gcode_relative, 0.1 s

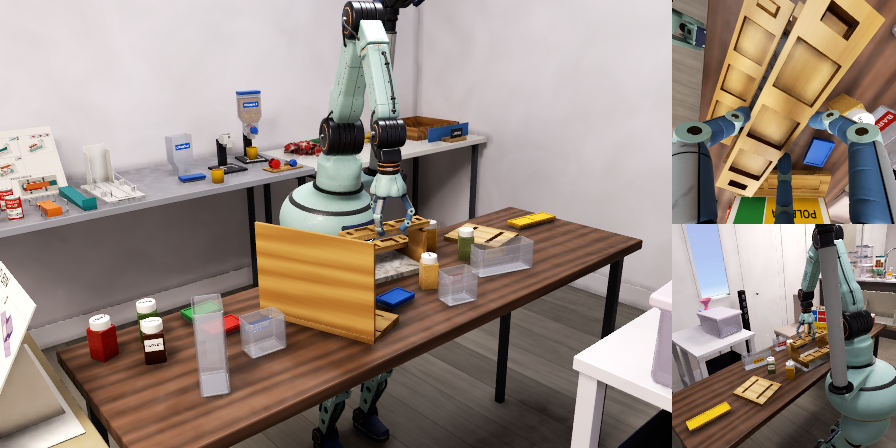R 324 -127 944, -1 0 -100, 99 -15 -1, 67, tips 0 -49 147, 32 19 146, -33 20 146. Base. Camera 1466 -1206 1470, -75 59 -31, 63 78 -2

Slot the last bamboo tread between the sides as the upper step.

G91 G1 X0.0 Y-0.1 Z-1.4 A0.0 B0.0 C0.0 S51.9
